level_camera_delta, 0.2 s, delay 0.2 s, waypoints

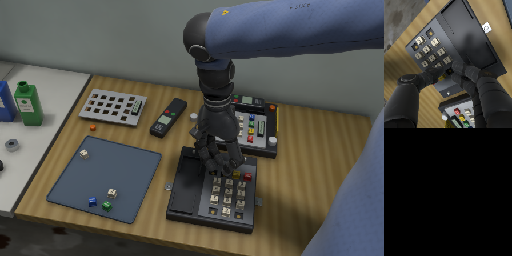R 115 723 589, 14 98 -17, -65 22 73, 16, tips 0 -20 177, 15 18 178, -15 19 178. Base. Camera 806, 4 71 70, 100 -6 0

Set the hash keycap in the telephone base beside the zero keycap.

R390500480507500507499t500500500i500499500m500500500 B500500500
